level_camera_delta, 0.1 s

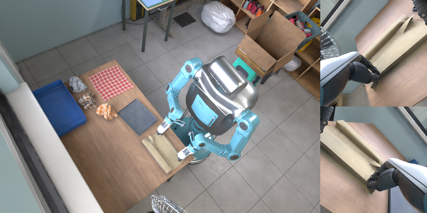R 211 1482 606, 2 100 2, -79 3 -61, 0, tips 15 38 126, 22 48 125, 7 48 126. L 339 1482 440, 2 100 1, 79 -2 61, 0, tips 16 -40 125, 23 -52 126, 3 -45 124. Base. Camera 1505, 12 87 48, 99 -13 0

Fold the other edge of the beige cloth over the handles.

R496490496501500498500t504531486i497482491m498491495 L495490496501500498500t502471486i496519491m502507496 B500500500
